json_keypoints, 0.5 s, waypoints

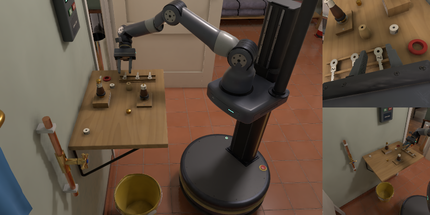R 444 -422 46, 47 68 -56, 83 -56 0, 44. Base. Camera 950 648 783, -43 -63 -65, -82 57 -1
{"arm": {"points": [388.4, -503.6, 113.7, 417.8, -403.7, 46.2, 470.6, -439.5, 46.3]}, "base": [0.0, 0.0, 0.000]}

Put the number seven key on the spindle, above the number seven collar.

{"arm": {"points": [386.3, -503.9, 93.1, 417.0, -404.3, 25.7, 469.4, -440.7, 25.8]}, "base": [0.1, 0.1, 0.000]}
